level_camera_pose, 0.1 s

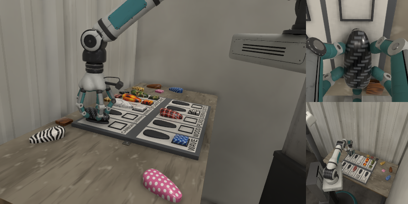R -188 282 693, 1 100 0, -96 1 -29, 62, tips 0 -41 147, 41 -12 146, 19 26 145, -26 36 147, -30 -9 144. Base. Camera 330, 3 31 95, 100 -9 0
R453571423501600500404501471062t500500500i500500500m500500500r500500500l500500500 B500500500

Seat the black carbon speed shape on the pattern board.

R453572423500600500404500471048t500512496i482497495m493496497r510486495l505505498
